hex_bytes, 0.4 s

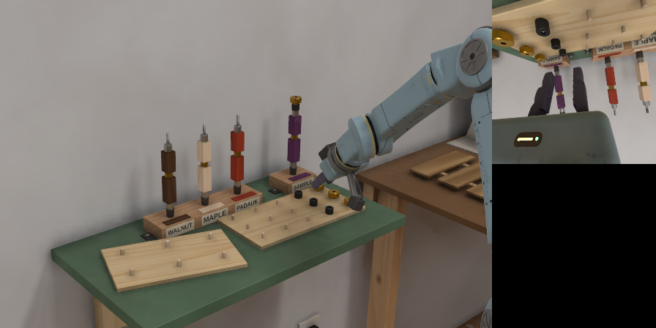R 160 630 1402, -42 75 51, -76 1 -64, 30. Base. Camera 1598, 0 39 92, 100 -1 0

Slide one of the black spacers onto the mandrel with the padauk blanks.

88971A8077EC81D810952800800800
